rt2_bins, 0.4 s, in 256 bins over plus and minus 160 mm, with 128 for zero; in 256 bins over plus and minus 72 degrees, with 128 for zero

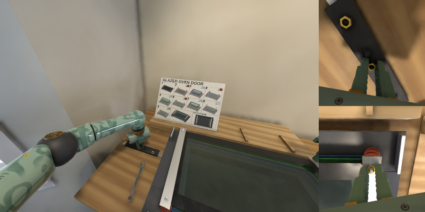R 461 -651 134, 0 0 -100, -11 -99 0, 12. L 620 112 13, 1 0 -100, 47 -88 0, 13. Base. Head 0 30. Camera 197 0 535, 87 0 -50, 0 -100 0

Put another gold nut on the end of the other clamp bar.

0 128 128 128 128 128 128 232 128 128 138 128 128 128 232 128 128 128 128 128
